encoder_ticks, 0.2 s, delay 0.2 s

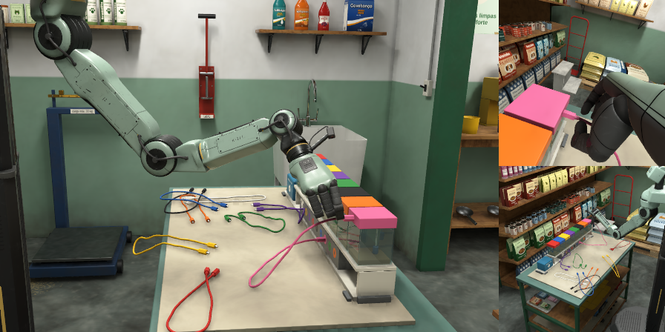R joints 34 37 76 -33 -80 77, 639 -503 201, 36 -18 -92, -31 -95 7, 5, tips 22 39 129, 24 74 131, 8 52 89, -13 48 79. Torso joints 746. Base. Camera 30 -1440 595, 37 90 -24, 93 -37 2
2439,2466,2916,1673,1140,2923,5,22,39,129,24,74,131,8,52,89,-13,48,79,746,0,0,2048

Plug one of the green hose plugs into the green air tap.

2454,2408,3054,1687,1079,2868,4,22,39,129,24,73,131,8,52,89,-13,48,80,746,0,0,2048
